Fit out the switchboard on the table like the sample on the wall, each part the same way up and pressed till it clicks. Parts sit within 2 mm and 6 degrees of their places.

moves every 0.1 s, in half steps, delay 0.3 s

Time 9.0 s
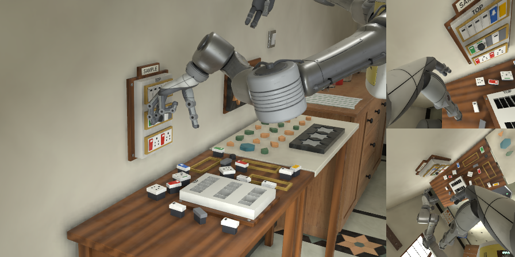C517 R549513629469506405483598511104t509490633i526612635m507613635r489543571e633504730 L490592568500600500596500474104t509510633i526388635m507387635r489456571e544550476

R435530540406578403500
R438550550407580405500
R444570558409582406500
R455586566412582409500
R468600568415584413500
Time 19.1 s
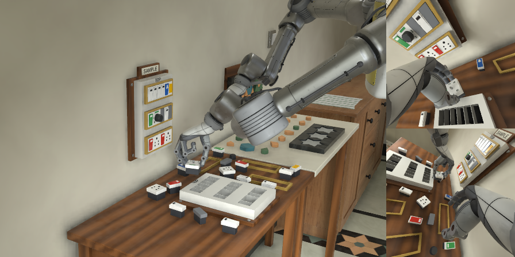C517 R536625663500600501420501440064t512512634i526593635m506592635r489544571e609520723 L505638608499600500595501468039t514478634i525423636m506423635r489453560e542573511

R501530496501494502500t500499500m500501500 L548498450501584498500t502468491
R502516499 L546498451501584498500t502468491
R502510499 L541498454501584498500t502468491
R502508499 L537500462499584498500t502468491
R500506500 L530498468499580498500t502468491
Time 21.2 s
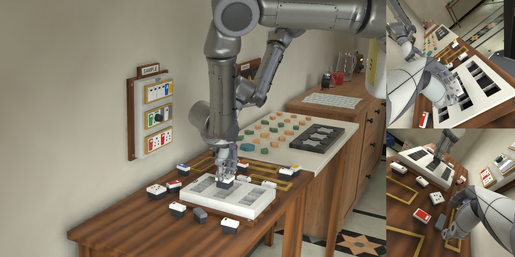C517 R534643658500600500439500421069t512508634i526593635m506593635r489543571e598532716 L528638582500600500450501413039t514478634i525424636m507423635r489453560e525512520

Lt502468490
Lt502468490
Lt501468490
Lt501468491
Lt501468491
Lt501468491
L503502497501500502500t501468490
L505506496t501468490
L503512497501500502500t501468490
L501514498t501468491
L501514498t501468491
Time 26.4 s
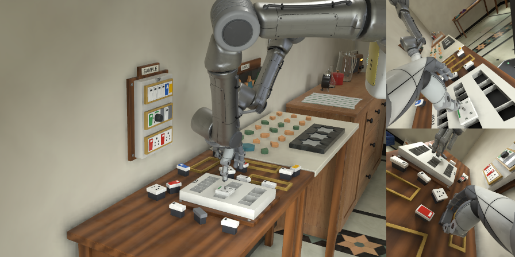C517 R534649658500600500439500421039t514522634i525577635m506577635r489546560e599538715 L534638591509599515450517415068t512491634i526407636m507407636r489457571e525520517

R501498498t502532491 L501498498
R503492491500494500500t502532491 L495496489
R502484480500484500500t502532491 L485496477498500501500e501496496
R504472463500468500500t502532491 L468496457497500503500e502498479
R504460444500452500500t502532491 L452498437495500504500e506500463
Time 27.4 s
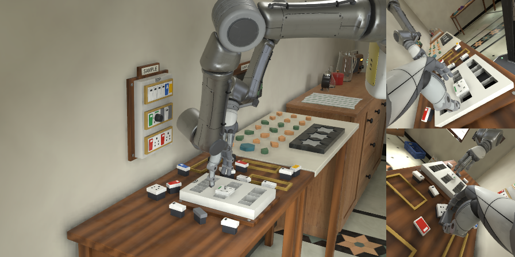C517 R535641644499600500476499403039t514522634i525577635m506577635r489546560e586527706 L522638575506599510450511414068t512491634i526407636m507407636r489457571e527519508

R511496398499422498500t502532491e446538403 L443498427491500505500
R510498401500422500500t502532491e458552408 L459498448493500504500e522560433
R510500409502424499500t502532491e461550399 L478498469e525564430
R510498416502432499500t502532491e467538397 L486498475497498503500
R509500433500442500500t502532491
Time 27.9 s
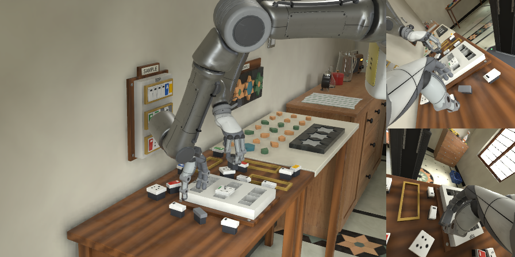C517 R537638617499600499546500411039t514522634i525577635m506577635r489546560e566524680 L503638553501600502449502414068t512491634i526407636m507407636r489457571e528518501

R506498457498458501500t502532491 L504498505
R503498476500474500500t501532491
R503498489500488500500t501532491
Rt501532491
Rt501532491
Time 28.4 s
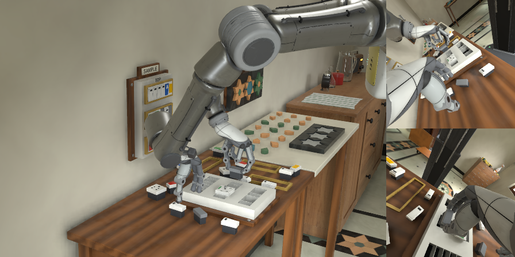C517 R538638599499600499585500447039t514522634i525577635m506577635r489546560e559531657 L501638549500600500449500414068t512491634i526407636m507407636r489457572e531526491

Rt501532491m500485495
Rt501532491
Rt501532491
R503498503t501532491
R504500505t501532491 L503496503
R506500505t501532491
Rt501532491
Rt501532491i499485497
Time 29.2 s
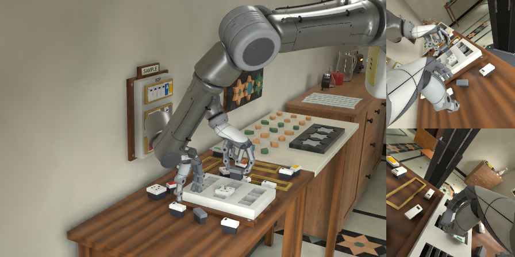C517 R538638598499600499586500450039t514522634i525577635m507577635r489546560e558531654 L501638549500600500449500414068t512491634i526407636m507407636r489457572e531526491

Rt501532491
Rt501532491
Rt501532490
Rt501532490
Rt501532491
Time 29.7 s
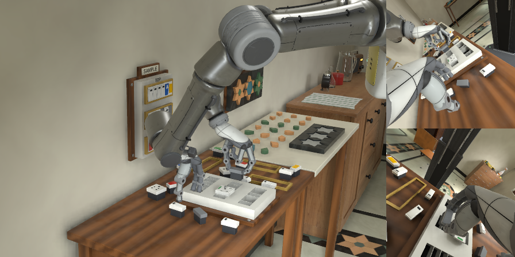C517 R539639598499600499586500450039t514522634i526577635m507577635r489546560e559531655 L501638549500600500449500414068t512491634i526407636m507407636r489457572e531525492

Rt501531491
Rt501531491
R501502502502500499500t501531491
R500506500502502499500t501531491e503520497
R500510500t501531491e504530501
R501512504t501531491e504530501
R503514503t501531491
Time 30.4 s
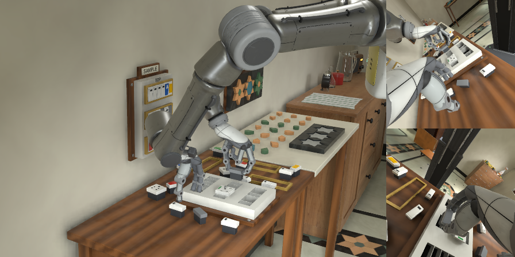C517 R538639598500600500586500449039t514522634i526577636m507577635r489546560e558532654 L501638549500600500449500414068t512491634i526407636m507407636r489457572e531525492

R504516501t501531491
R502516499t501531491
R502518501t502531491e505534494
R504520501t502531491e508536498
R502516501t502531491e508532498
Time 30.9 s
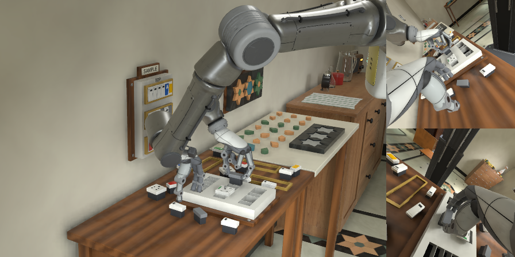C517 R538643598500600500586500449039t514522634i526577636m507577635r489546560e559537655 L501638549500600500449500414068t512491634i526407636m507407636r489457572e531525492

R503512503t502531491e505522496
Rt502531491
Rt502531491
Rt502531491
R502502501t501521495i499490498m499490497
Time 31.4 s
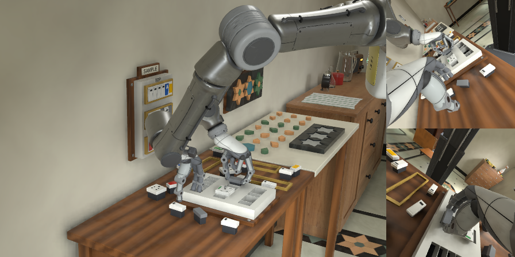C517 R538647598500600500586500449039t514522634i526577636m507578635r489546560e561543655 L501638549500600500449500414068t512491634i526407636m507407636r489457572e531525492

Rt500505499i500498499m500497499
R502500501t500499500i500501500m500501500
hold
R502498501i500501500m500501500
R502496501t500499500i500501500
R502494501t500497500i500504500m500503500
R502488501t499494500i500507500m500508500r500498504
R504480501t499492500i499509500m500510500r500499506
R508472500499500496500t499492500i499510500m500510500r500499506
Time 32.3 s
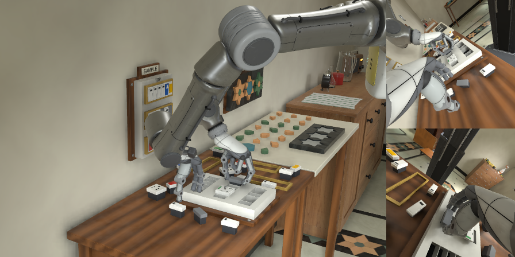C517 R538647598500600500586500449044t513520634i527580635m507580635r489546560e561543655 L501638549500600500449500414068t512491634i526407636m507407636r489457572e531526492

R517472495495500491500t499494500r500499506
R535482485491498484500r500499505
R546494480488498481500r500499504
R539502482489498483500
R524508491493500490500
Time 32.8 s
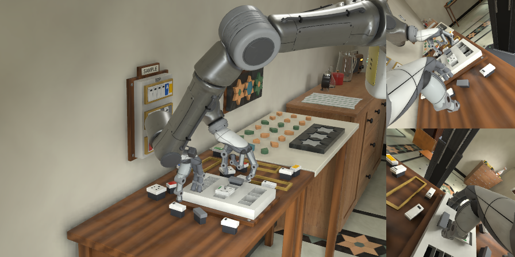C517 R540642598503600499586497449066t512510634i526592636m507592635r489544567e560539656 L501638549500600500449500414068t512491634i526407636m507407636r489457572e531525492

R513522496
R504530501499500498500
R503534503
R504528501
hold
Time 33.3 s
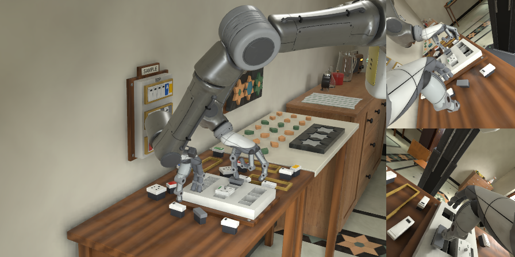C517 R548643593514599491585483450068t512509634i526593636m507593635r489543571e562545656 L501638549500600500449500414068t512491634i526407636m507407636r489457572e531525492

R505522503
R505506503
R507490502
R504480501t500498501
R504478501
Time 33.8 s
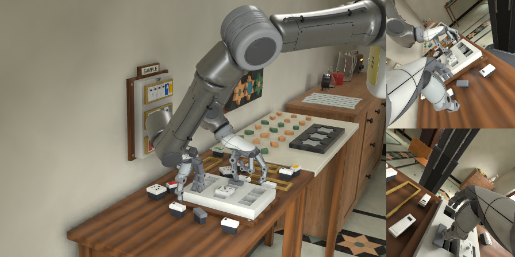C517 R547645594512599493585486450066t512510633i526593636m507593635r489543571e562546656 L501638549500600500449500414068t512491634i526407636m507407636r489457572e531526492

R507484502
Rt500501500
hold
hold
R508492514i500498500m500497500 L510500512500508500500e498514509
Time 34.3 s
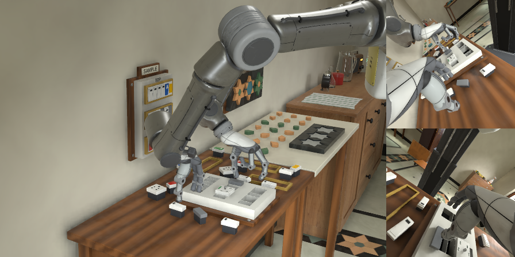C517 R548641593515599491585483451069t512508634i526593636m507593635r489543571e562544657 L501638549500600500449500414068t512491634i526407636m507407636r489457572e531525492

R517484530501502502500t501503500i500494500m500494500 L520498525500518500500e495518518
R532482557501504504500t501506500i500491500m500491500 L536496550500534500500e490522536
R546488582501506504500t502509500i500495500m500495500 L548496571500550500500e483524561
R556494602503508503500t501509500i500495500m500495500e528464592 L560498588498564501500
R562496615504510505500t500501500 L568498601498574501500
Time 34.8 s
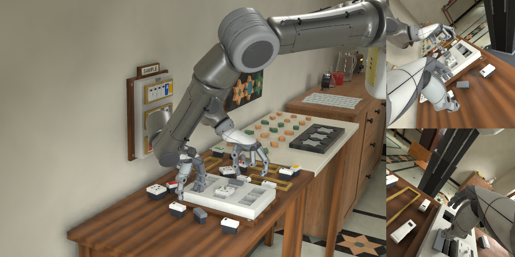C517 R549640596515599491585483450065t512509634i526590636m507590635r489543571e562542661 L502638551500600500444500417068t512491634i526407636m507407636r489457572e531527493

R562496617504514507500t500510498i499491499m499491498r500500498 L571498606500578500500
R567498618506516507500t500501500i500498500m500499500r500500501 L573498605500580500500
R566498616506514507500t500507499i500497500m500497500r499500500 L573496603500580500500
R566498614506514507500t500498501i501503501m500503501r500500501 L572496602500578500500
R564498615506514505500t500498500i500502500e585486587 L573498603500578500500e529524644
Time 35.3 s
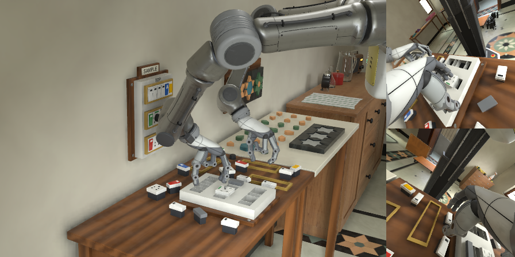C517 R563638623508599493581489442046t513519634i525581635m507581635r489543571e571531687 L518638575500600500407500464068t512491634i526407636m507406636r489457572e526529517

R563500613505512503500i500502500e589488580 L572498602500576500500e539532637
R558500602505508503500e585494566 L566498593498570501500e546538620
R549498586505506503500e576498552 L558500583500562500500
R533498561504504501500e554496534 L543506558500548500500
R521498535e528500517 L529510535500530500500
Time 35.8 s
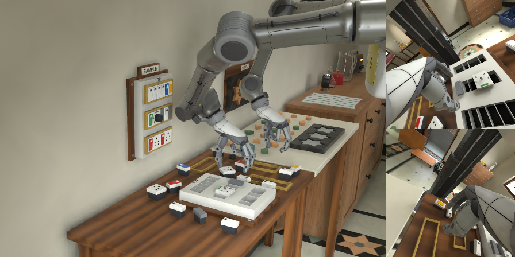C517 R580638655501600497573497432044t514520634i525581636m507581635r489543571e593524713 L537638603500600500407500537068t512491634i526407636m507407636r489457572e531533554

R510498512502502499500 L515514514501514502500
L503512503
R499498496 L499512498
L501512498500500500500e510526499
L503508497e508528500
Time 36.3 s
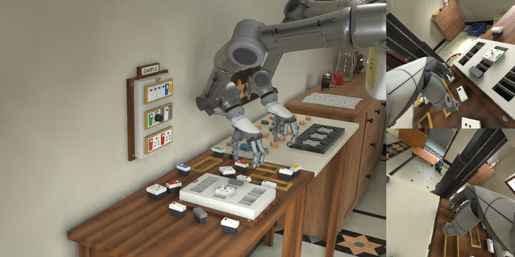C517 R588638670500600499570500429045t514520634i525581636m507581635r489543571e607523722 L547640618500600500428500569068t512491634i526407636m507407636r489457572e541538573

L503506497e507522496
hold
L501500496
hold
hold
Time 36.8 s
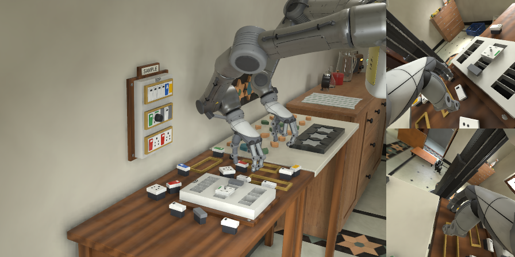C517 R588638670500600500570500429045t514520634i525581636m507581635r489543571e607522721 L547643618500600500428500569068t512491634i526407636m507407636r489457572e542543573

hold
hold
R501498496 L501498496
R500498494 L500498494
hold
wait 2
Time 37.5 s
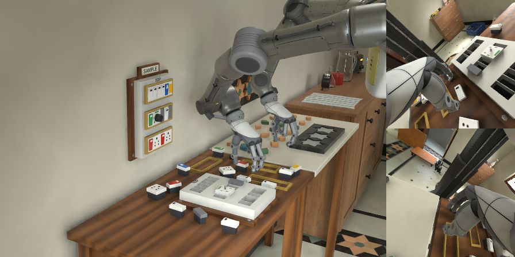C517 R588638670500600500570500429045t514520634i525581636m507581635r489543571e606522721 L547643618500600500428500569068t512491634i526407636m507407636r489457572e542543572

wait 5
L503506495t500498500i500501500m500503500
L503516495502500499500t501496500i500503500m500505500
L501528498t501496500m500505500
L501536498t501496500i500504500m500505500
L503534497t501496500i500504500m500505500
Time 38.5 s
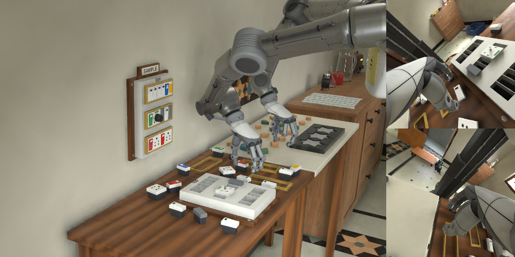C517 R588638669500600500570500429045t514520634i525581636m507581635r489543571e606522721 L547644618500600500428500569067t512490634i526407636m507408636r489457572e542543572

L501526498t501496500i500504500m500505500
L501516498t501496500i500504500m500506500
L501508498t501496500i500505500m500506500
Lt501496500i500505500m500506500
Lt501496500i500506499m500506499
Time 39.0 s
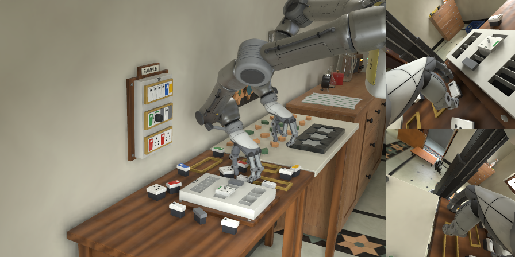C517 R588638669500600500570500429045t514520634i525581636m507581635r489543571e606522721 L547653618500600500428500569053t513484634i526413636m507416636r489457572e545551573

Lt500501500i500506499m500502499
Li500506500
hold
Li500504500
L503496495t501487499i499504499m500504499r500500499
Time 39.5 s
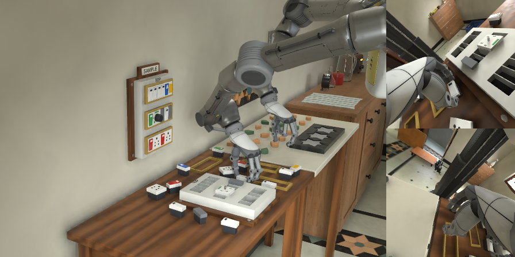C517 R588638669500600500570500429045t514520634i525581636m507581635r489543571e606522721 L547654618500600500428500569044t513482634i526422635m507422635r489457572e546552573

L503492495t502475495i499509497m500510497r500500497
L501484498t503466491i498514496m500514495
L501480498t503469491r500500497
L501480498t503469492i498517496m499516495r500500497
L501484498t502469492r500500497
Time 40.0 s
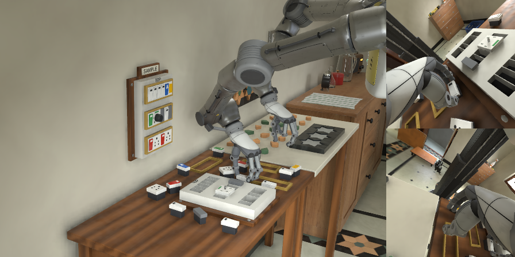C517 R588638669500600500570500429045t514520634i525581636m507581635r489543571e606522721 L547653618500600500428500569040t514479634i526424635m507423635r489457570e545551573

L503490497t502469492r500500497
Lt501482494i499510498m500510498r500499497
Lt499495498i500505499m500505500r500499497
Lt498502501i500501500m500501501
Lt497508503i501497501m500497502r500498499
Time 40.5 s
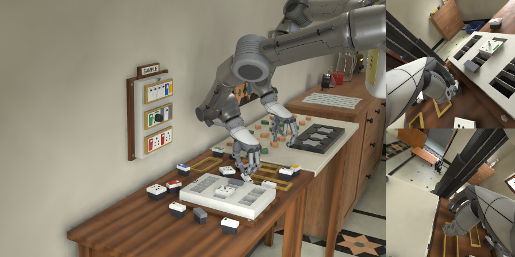C517 R588638669500600500570500429045t514520634i525581636m507581635r489543571e606522721 L547649618500600500428500569000t519453628i524438632m506438630r489457565e543548572

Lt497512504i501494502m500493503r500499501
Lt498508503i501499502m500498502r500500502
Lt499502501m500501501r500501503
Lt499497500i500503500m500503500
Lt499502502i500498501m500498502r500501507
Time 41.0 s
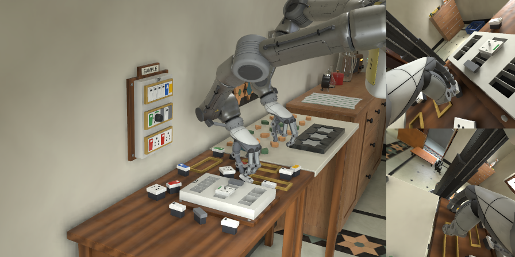C517 R588638669500600500570500429045t514520634i525581636m507581635r489543571e606523721 L547649618500600500428500569009t517461631i525436634m506436633r489455563e543548572

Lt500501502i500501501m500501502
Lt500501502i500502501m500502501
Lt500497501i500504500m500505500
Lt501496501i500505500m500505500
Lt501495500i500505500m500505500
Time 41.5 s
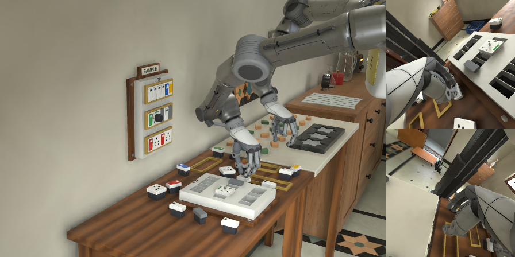C517 R588638669500600500570500429045t514520634i525581636m507581635r489543571e606522721 L547649618500600500428500569010t516463634i525437635m506437635r489456571e544548572

Lt500501500i500498500m500497500
L501496498t499505500i500492500m500491500
Lt499509500i500488500m500488500
L501494498t498510500i500488500m500488500
L501492498t498511499i500489500m500489500
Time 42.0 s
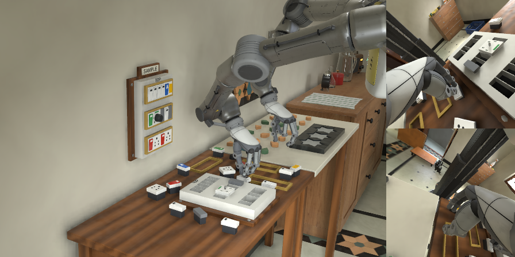C517 R588638669500600500570500429045t514520634i525581636m507581635r489543571e606522721 L547649618500600500428500569006t517461635i525440635m506439635r489456571e543548572

L501488498t498511499i500489500m500489500
L503486497500502500500t498511500i500489500m500489500
L501486498t498511500i500489500m500489500
L501484498t498511500i500489500m500489500
L501482498500502500500t498511500i500489500m500490500
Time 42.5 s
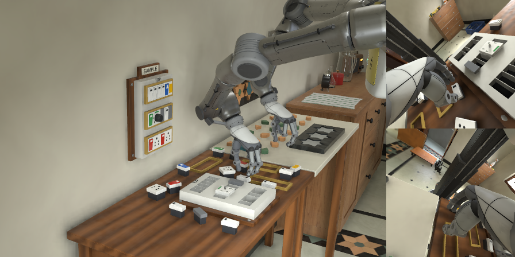C517 R588638669500600500570500429045t514520634i525581636m507581635r489543571e606522721 L547647618500600500428500569037t514476634i525423635m506422635r489456571e543547572

L501482498t499507500i500493500
L501484498
L501486498
L501488498500502500500
L501490498
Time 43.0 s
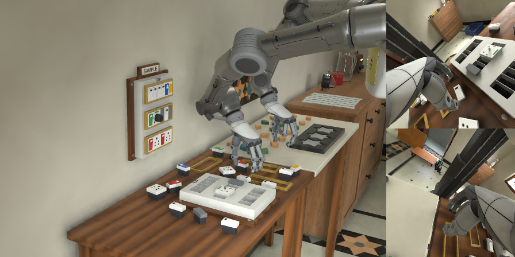C517 R588638669500600500570500429045t514520634i525581636m507581635r489543571e606522721 L547644618500600500429500570067t512491634i525407635m507407635r489456571e542544572

L503492497
hold
L501502498
L501506498
L501508498
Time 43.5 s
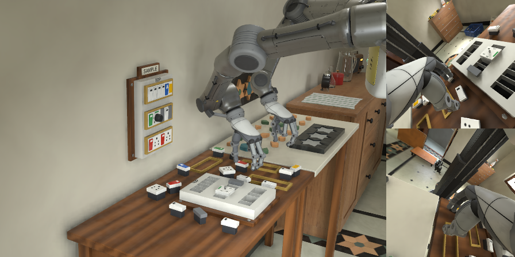C517 R588638669500600500570500429045t514520634i525581636m507581635r489543571e606522721 L547641618500600500430500571068t512491634i525407635m507407635r489456571e541541572

L501506498
hold
hold
hold
hold
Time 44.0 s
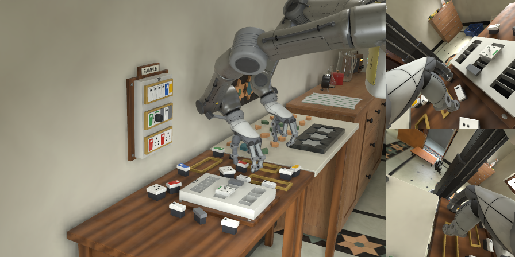C517 R588638669500600500570500429045t514520634i525581636m507581635r489543571e606522721 L547643618500600500430500571068t512491634i525407635m507407635r489456571e542543572

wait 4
L503508495t501497500i500502500m500503500
L503518495t501494500i500505500m500505500
L501528498m500505500
L501536498t501496500i500505500m500505500
L501534496t501496500i500505500m500505500
L503526495i500505500m500505500
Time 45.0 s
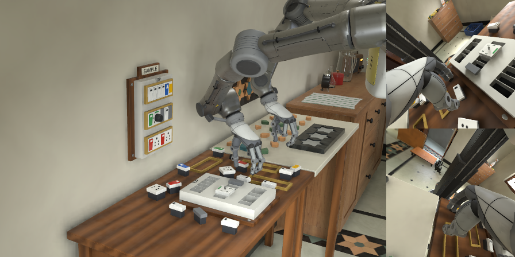C517 R588638669500600500570500429045t514520634i525581636m507581635r489543571e606522721 L547646618500600500430500571061t512487634i525410635m506410635r489456571e542545572

L501516498t501496500i500505500m500505500
L501508498t501496500i500505500m500505500
Lt501496500i500505500m500505500
Lt501496500i500505500m500505500
Lt500501500i500505500m501500500
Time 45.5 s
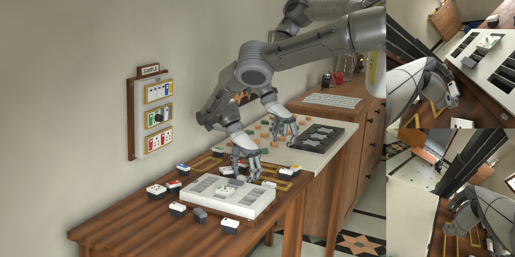C517 R588638669500600500570500429045t514520634i525581636m507581635r489543571e606522721 L547653618500600500430500571047t513481634i525418636m506418635r489456571e546552574

Lt500494499i500503499m500502499
Lt502481496i499507498m500508497r500500497
Lt503469492i499512497m499513496
L503496497t503469491i498514496m499514495r500500497
L503492497t503469491i498516496m499516495r500500497e501508496
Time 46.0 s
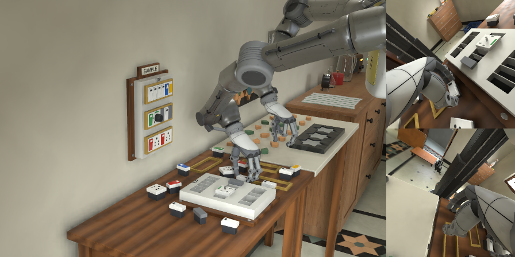C517 R588638669500600500570500429045t514520634i525581636m507581635r489543571e606522721 L547654618500600500430500571042t514480634i526422635m507422635r489456571e546552574

L501484498t503470491r500500497
L501480496t502470491r500500497
L501480498t502469491r500499497
L503484497t502469491r500499497
L501490498t502469491r500499497
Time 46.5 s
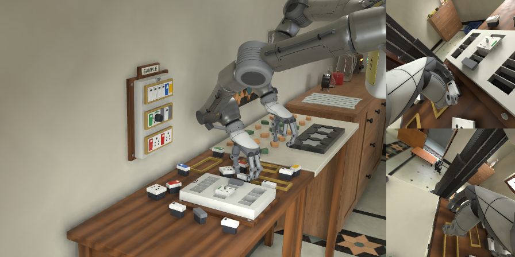C517 R588638669500600500570500429045t514520634i525581636m507581635r489543571e606523721 L547652618500600500430500571039t514477634i525422635m506422635r489456566e545552573

Lt502469491r500499497
L501498498t502469491
Lt502469491r500499499
R501498498500498500500 L503496497500498500500t502469491
R494498500502492499500 L501490496500490500500t502469491
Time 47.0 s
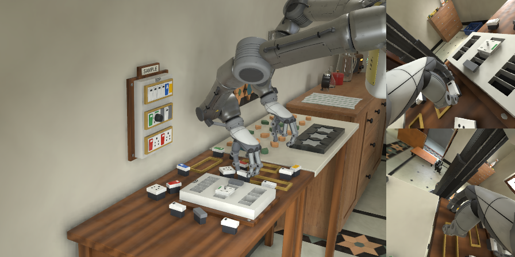C517 R588638669500600500570500429045t514520634i525581636m507581635r489543571e606523721 L547649618500600500430500571039t514477634i525422635m506422635r489455561e544550572

R482498503502482499500 L496482495500480500500t502469491
R465498508502466499500 L493468492500464500500t501469491m500515495
R448498516502450499500 L490456488500446500500t501469491
R431498521504436499500 L485458486502430499500t501469491
R418496525504426499500 L482466482502422499500t501469491
R408496528504422501500 L480480481502418499500t501469491
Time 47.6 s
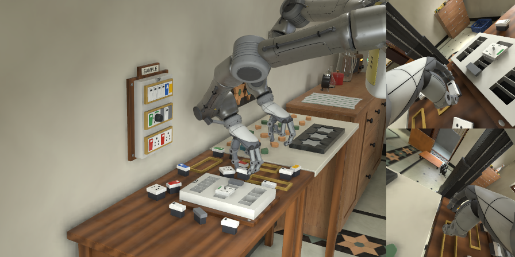C517 R584638671500600500579500439045t514520634i525581636m507581635r489543571e601523718 L546646617500600500420500559039t514477634i525422635m506422635r489454561e541547568

R405498531504420501500 L475490480502418499500t501469491
R405498531506420500500 L472496477502416499500t501469491
R405496531507420502500e447514436 L467498474500416500500t501469491
R407498530506420505500 L464498471502416499500t501469491
R411498531506422505500 L464500469502418499500t501469491
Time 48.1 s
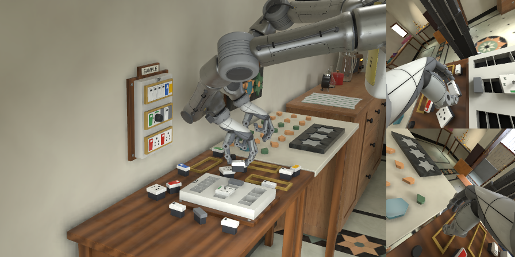C517 R561638679500600502600500502045t514520634i525581636m507581635r489543571e582524703 L540638614499600500400499493039t514477634i525422635m507422635r489454561e531544545

R422496526505428503500 L461500468502418499500t501469491
R435498521505436503500 L460498470502418499500t501469491
R455504516503452503500 L462498470502416501500t501469491
R472510511501468504500 L462500470501416502500t500469491
R487512506501484504500 L465500473500418500500t500469491
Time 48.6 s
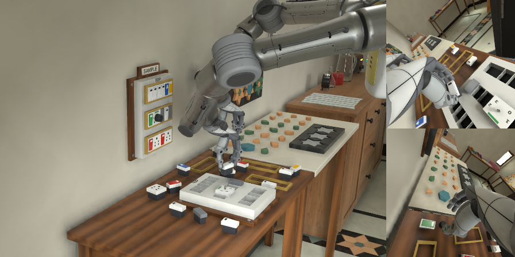C517 R537638687497600503575500567045t514520634i525581636m507581635r489543571e572525689 L530638607500600499434499425039t514477634i525422635m507422635r489454561e528542520

R497514503 L468498476500418500500t500469491
R501512502e502530501 L471498480501418502500t500469491
R502510501e506528505 L474498483501418502500t500469491e487430562
R505508503e502520501 L477498486501418502500t500469491e493452559
R502506499 L479498485499418502500t500469491e497486539
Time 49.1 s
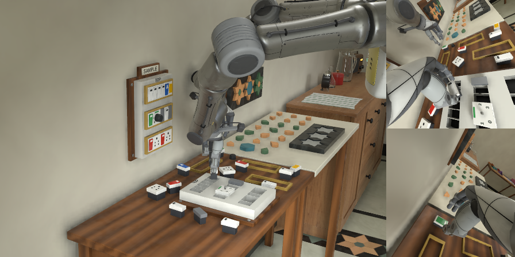C517 R529641689494600503555501584045t514520634i525581636m507581635r489543571e570527687 L519638599500600500513500401039t514477634i525422635m507422635r489454561e526526513

L484500482497426503500t500469491e500512513
L491502484496436501500t500469491e501534498
R503498497 L497502489496454501500t500469491e502538487
L498500494499472502500t500469491e503534489
L501500498499488502500t500469491
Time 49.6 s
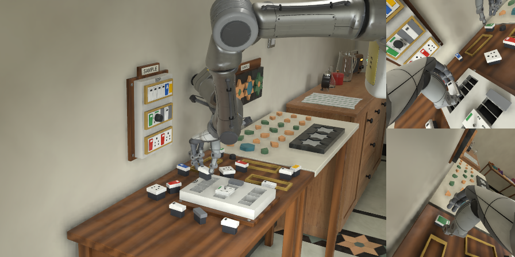C517 R529643690494600503555501583045t514520634i525581636m507581635r489543571e571529687 L513638596500600500571500430039t514477634i525422635m507422635r489454561e525521520

L502500499t500469491
Lt499469491
Lt499469491
Lt499469491
Lt499469491
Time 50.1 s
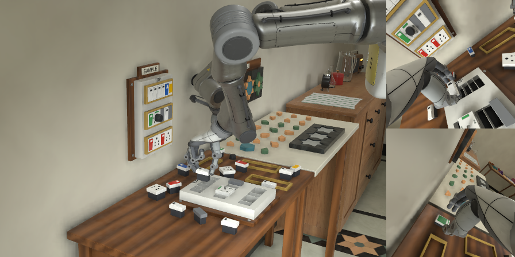C517 R529643689494600503555501583045t514520634i525581636m507581635r489543571e571529687 L512638594500600499586499449039t514477634i525422635m507422635r489454561e526527518

Lt499469491
L502498501t499469491
Lt499469491
Lt499469491
Lt499469491
Lt499469491
Lt499469491
Lt499469491
Lt499469491
Lt498469491i499516497
Lt498469491
L502500499t498469491
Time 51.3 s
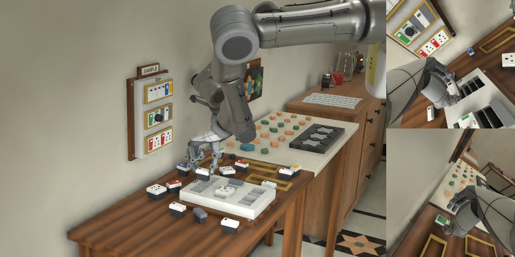C517 R529643689494600503555501583045t514520634i525581636m507581635r489543571e571529687 L512638595500600499586500449039t514477634i525422635m507422635r489454561e526527518

L502502499502498499500t498469491e502518493
L502506499t498469491e504526484
L504510499t498469491e504528486
L504514499501500502500t498469491e504528493
L502514499t498469491
